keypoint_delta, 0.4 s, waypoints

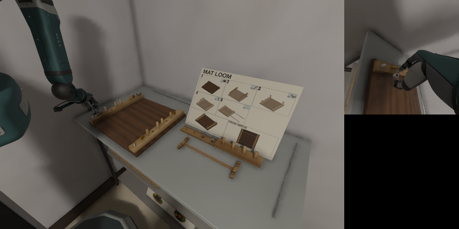R -408 428 678, 26 95 19, -28 -11 95, 19, tips 15 23 124, 15 70 126, 7 44 66. Base. Camera 526, -2 57 82, 100 4 0

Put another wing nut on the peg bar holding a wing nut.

R460512520492500491497508462t501506499i501494499m500500500
